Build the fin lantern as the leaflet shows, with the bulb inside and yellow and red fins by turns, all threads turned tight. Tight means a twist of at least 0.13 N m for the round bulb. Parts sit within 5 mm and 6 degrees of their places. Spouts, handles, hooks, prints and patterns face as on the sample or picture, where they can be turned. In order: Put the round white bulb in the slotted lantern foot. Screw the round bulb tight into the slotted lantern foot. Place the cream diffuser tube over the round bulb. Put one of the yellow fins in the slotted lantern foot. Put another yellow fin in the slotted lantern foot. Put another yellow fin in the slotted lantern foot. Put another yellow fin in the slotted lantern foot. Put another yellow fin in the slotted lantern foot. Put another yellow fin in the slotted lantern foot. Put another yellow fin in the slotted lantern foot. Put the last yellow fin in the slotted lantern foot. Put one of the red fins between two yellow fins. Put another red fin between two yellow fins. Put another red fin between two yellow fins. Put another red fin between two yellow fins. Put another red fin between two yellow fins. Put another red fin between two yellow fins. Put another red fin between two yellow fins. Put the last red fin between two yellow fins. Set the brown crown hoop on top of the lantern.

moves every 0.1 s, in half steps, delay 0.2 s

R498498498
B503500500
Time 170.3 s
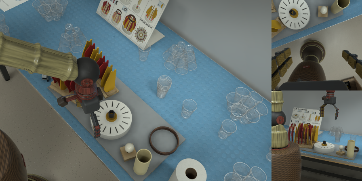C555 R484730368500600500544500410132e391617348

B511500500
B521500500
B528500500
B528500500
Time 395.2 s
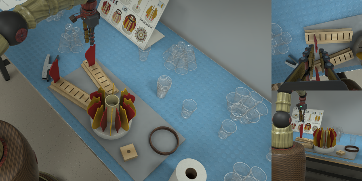C555 R472758498500600500557500418014e418666410

R497528495
R496524499
R493522504
R490518508
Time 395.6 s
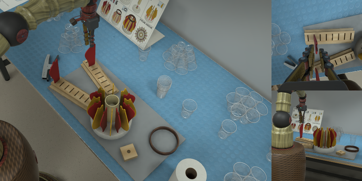C555 R472763498500600500557500418014e419668411

R490516512
R490512510
R493508504
hold
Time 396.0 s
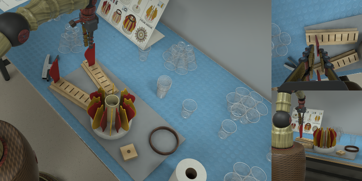C555 R470767500500600500557500418014e418670413

Re506528507
R499494496
Re506526509
hold
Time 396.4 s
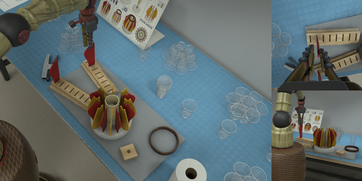C555 R470768501500600500557500418014e418671413

hold
hold
R499496496500500500486
hold
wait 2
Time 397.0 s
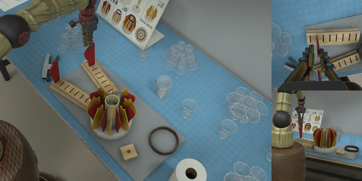C555 R470768501500600500557500418014e418672413

hold
hold
hold
hold
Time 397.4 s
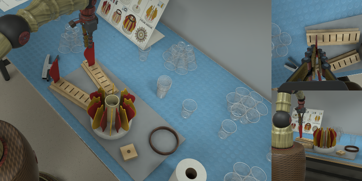C555 R470768501500600500557500418004e418672413

hold
hold
hold
hold
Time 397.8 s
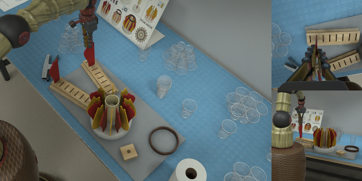C555 R470768501500600500557500418003e418672413

R497488497
R498474498
R499450496500502500500
R500428492500506500500
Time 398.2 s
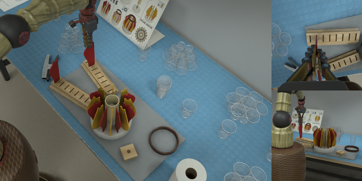C555 R470767501500600500557500418003e418672413

R506416482502516500500
R511414465500528500500e501476479
R518430443500544500500e501476469
R525448421500560500500
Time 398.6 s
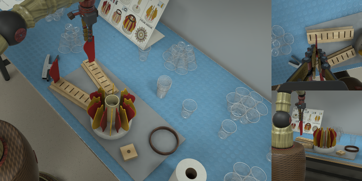C555 R471752498500600500548500412003e417665409

R533468402500574500500
R539486389498588500500
R542498384498596500500
R546504385498600500500
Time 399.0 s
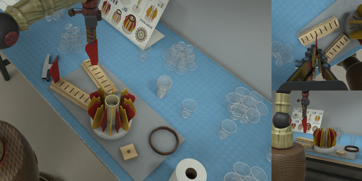C555 R476745483500600501510501400003e416659400

R549506389500600500500
R551506388498598500500
R550510386498590498500
R547518389498580498500
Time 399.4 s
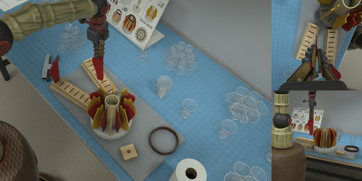C555 R487747458499600501437500422003e416654384

R536532404498564498500
R525544429500544498500
R513546456500526498500
R505540478
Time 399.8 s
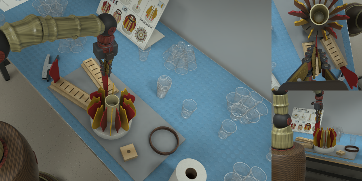C555 R494752441500600501410500456003e416653378

R500522492500504500500
R499510494
R499498496500500500500
hold
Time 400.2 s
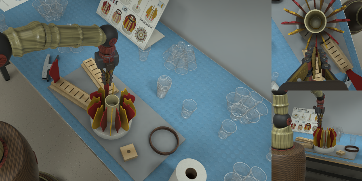C555 R495760437500600500407500463003e417654377

hold
hold
R500500498
R499504496
R497508497
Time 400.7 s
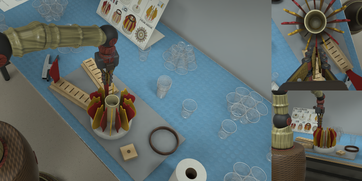C555 R495760437500600500407500463003e417654377

R497508497
R497508497
R499508496
R499508496
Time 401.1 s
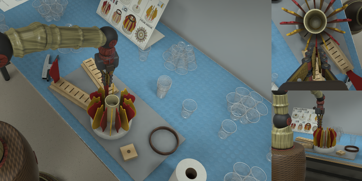C555 R495762437500600500407500463003e418655377

R499508496
R497508497
R497508497
R498508498
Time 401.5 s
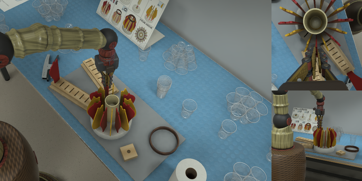C555 R495764437500600500407500463003e418656377

R500506498
R499504496
hold
hold
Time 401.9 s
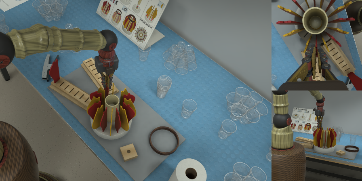C555 R495766437500600500407500463003e418656378

hold
R500496498
hold
hold
hold
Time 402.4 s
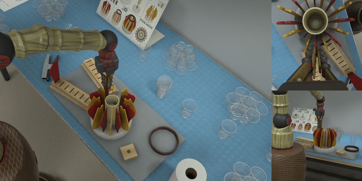C555 R496766437500600500407500463003e419656378

hold
R497498497502500500510
R499498496502500500508
hold
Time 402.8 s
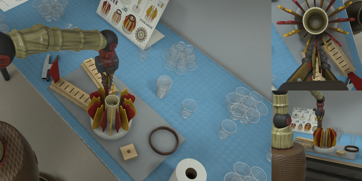C555 R496766437500600500407500463003e419656378

R500496498500500500500
hold
hold
R497492497
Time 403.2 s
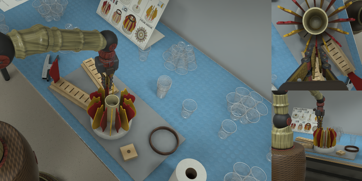C555 R496766437500600500407500463012e419656378

R497480497500500500500
R495462497500498500500
R490436500500490500500
R472424510500474500500
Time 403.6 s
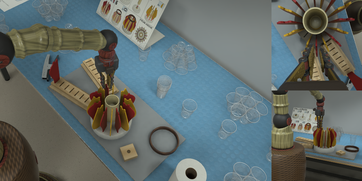C555 R495765437500600500407500463014e418656377

R437442529500442500500
R405474542500412500500
R390494547500396500500
R388498550498394502500
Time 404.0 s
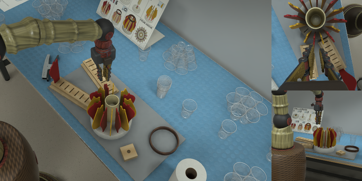C555 R487753440500600500421501439014e410650375

R388500548498394502500
R390500547500394502500
R390500547500394502500
R388500548500394502500
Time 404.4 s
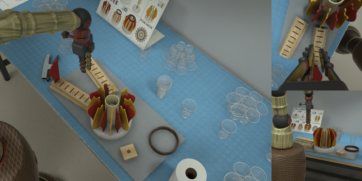C555 R468752450501600499472500404014e403648375

R388500550501394504500
R394502546501398504500
R405508542500410502500
R423516532500428502500
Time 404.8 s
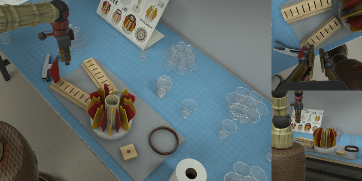C555 R445753460501600500544499410014e396646376

R453524519500454502500
R479524507500478502500
R494516499
hold
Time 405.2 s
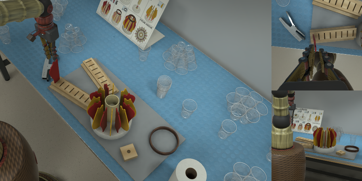C555 R430756467501600500582499443014e393647378

hold
hold
R501508496
R503520495
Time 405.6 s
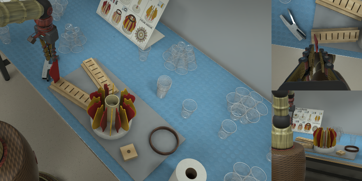C555 R429758467500600500584500445014e393647379

R501528496
R498524498
R490520502
R487518505
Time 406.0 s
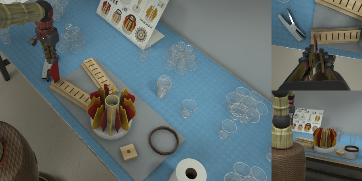C555 R430763467500600499584500445014e394649381

R485516505
R486514503
R490508502
hold
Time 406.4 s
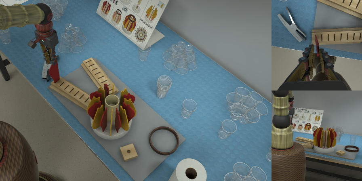C555 R428767469500600499584500445014e394650383

hold
hold
hold
R499496496500500500486
hold
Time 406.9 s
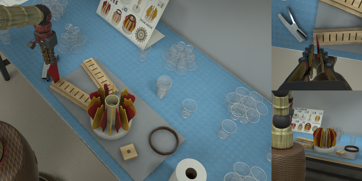C555 R427768469500600500584500445014e394650383

hold
hold
hold
hold
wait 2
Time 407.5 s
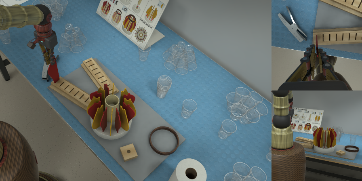C555 R427768469500600499584500445004e394650383

hold
hold
hold
hold
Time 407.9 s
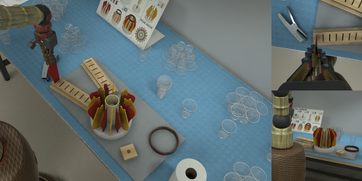C555 R427768469500600499584500445003e394650383

R500494498
R500480498
R500460498
R503432497502504500500
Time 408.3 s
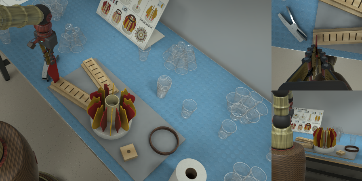C555 R427767469500600499584500445003e394650383

R509412494500508500500
R525406494500522500500
R545416492500536500500
R578438493500556500500
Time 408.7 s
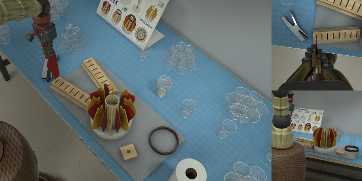C555 R428754469500600500582500442003e392646379

R605456495500570500500
R622472497498588500500
R627482500500598498500
R623488501499604496500
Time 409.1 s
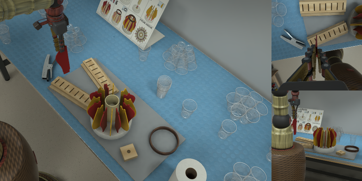C555 R448742468499600500544501410003e399644381

R617490500499606496500
R613492499500608498500
R612496497502608498500
R613500493501608496500
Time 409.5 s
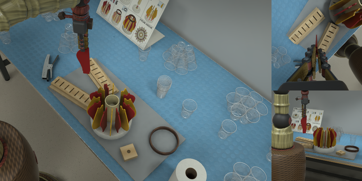C555 R472741469499600499473499404003e411647388

R613502485499608496500
R611506473499608496500
R610512459502606498500
R597518437502602498500
